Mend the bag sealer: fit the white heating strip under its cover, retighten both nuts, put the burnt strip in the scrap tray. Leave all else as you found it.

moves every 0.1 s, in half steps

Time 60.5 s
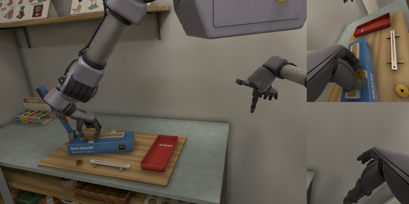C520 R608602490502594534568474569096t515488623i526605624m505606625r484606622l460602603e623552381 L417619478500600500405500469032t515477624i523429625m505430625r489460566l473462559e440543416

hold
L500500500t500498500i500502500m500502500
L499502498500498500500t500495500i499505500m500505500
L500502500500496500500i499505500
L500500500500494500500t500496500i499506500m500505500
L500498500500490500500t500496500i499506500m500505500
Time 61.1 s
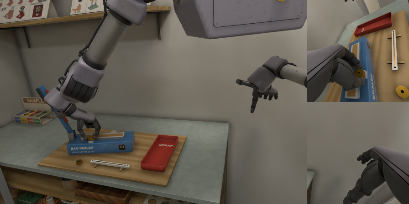C520 R608602490501594534568474569096t515488623i526605624m505606625r484606622l460602603e623552381 L417620478500600500406500467023t515473624i522434626m505435625r489460566l473462559e440544415

L499500498500486500500t500501500i500501500m500505500
L499500498500476500500t501495499i500504499m500502499
L499500498500464500500t502485496i499508497m500506497r500500498l500500498
L499502498500446500500t503477492i499512496m500509495r500500497
L500500500500428500500t503477492i499513496m500511495r500500497l500500497
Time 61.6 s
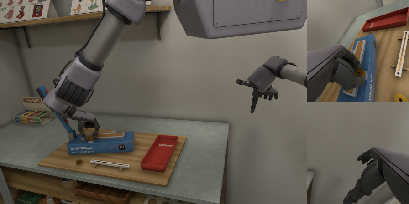C520 R608602491501594534568474569096t515488623i526605624m505606625r484606622l460602603e624552381 L417620478500600499417499444019t515470624i522436625m505437625r489460564l473462558e439543406

L500500500500410500500t503477492i499514495m500511495r500500497
L500500500501400502500r500500497l500500498
L500500500501396502500r500500497l500500498
L500500500503398500500i499514496m500511496r500500497l500500498
L500500500503402500500
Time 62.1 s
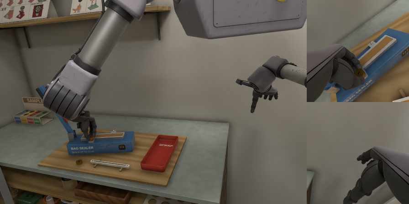C520 R608602490501594534568474569096t515488623i526605624m505606625r484606622l460602603e624552381 L417620478501600499488499401018t514470624i522436625m505437625r489460559l473462554e443545384

L501500502501404502500r500499497l500499498
L501500502501400502500
L501500502501394502500
L500500503500390503500r500499499l500499499
L500500503498390501500
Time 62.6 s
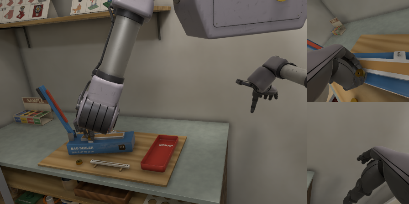C520 R608602490502594534568474569096t515488623i526605624m505606625r484606622l460602603e623552381 L417619478501600500569500428018t514470624i522437626m505437625r488458556l473461552e462556385

L498500501498390501500
L498500501498388501500t504477492r500499500l500499499
L498500501498390501500
L498500501498388501500
L498500501497390500500
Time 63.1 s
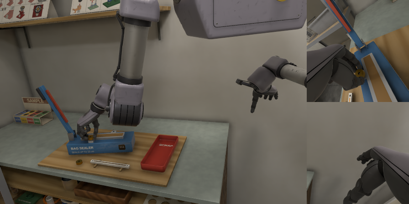C520 R608602490502594534568474569096t515488623i526605624m505606625r484606622l460602603e623552381 L417619478500600502599500516018t514471624i522437626m505437625r488457556l472460551e474562406

L498500501497390500500
L498500501497390500500
L498498501499392498500
L498498501498390497500t506476492i499512496
L498498501498388497500
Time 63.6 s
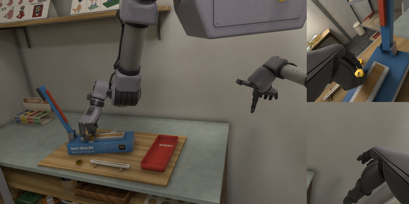C520 R608602490502594534568474569096t515488623i526605624m505606625r484606622l460602603e623552381 L417620478499600501543499590018t513471624i522437625m505437625r488457556l472460551e470555432

L498498501499402498500
L498498501499422498500
L498498501499448498500
L498498501500476497500
hold
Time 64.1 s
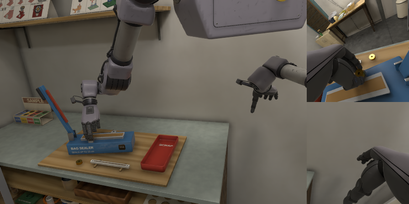C520 R608602490501594534568474569096t515488623i526605624m505606625r484606622l460602603e624552381 L417619478499600500486500599018t514470624i522437626m505437625r488457556l472460551e462546444

hold
L498498501499506498500t504482495i499510497m500508497
L498498501499514498500t501494499i500503499m500503499
L500498503499532498500t500501500i500499500m500499500
L500500503502554499500
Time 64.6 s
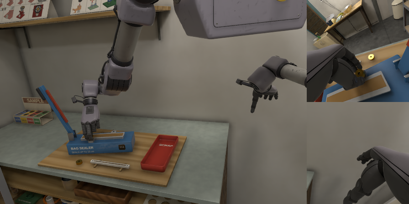C520 R608602490502594534568474569096t515488623i526605624m505606625r484606622l460602603e623552381 L417619478499600500496500600021t514471624i522435626m505436626r488457556l472460551e464548443

L500500503502582499500t500501500
L500500500500602500500i500500499m500500499
L503500500500612500500t500503500i500498500m500498500
L503502500500616500500t500506500i501493500m500495500r500501503l500501502
L502502499500616500500t500504500i500495500m500494500r500501505l500501504
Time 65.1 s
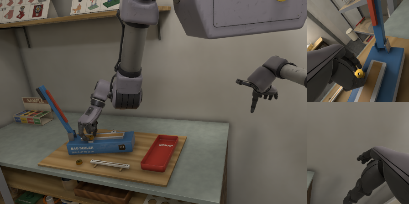C520 R608602491502594534568474569096t515488623i526605624m505606625r484606622l460602603e623552381 L417619479500600501573499568028t514475624i522432626m505432626r488457557l472460551e473559424

L502502499500616500500m500497500r500501505l500501504
L502500499500614500500t501500500r500501505l500501505
L503500498500618500500m500501500r500501505l500501504
L502502499502616499500r500501504l500501504
L500502497502614499500r500501502
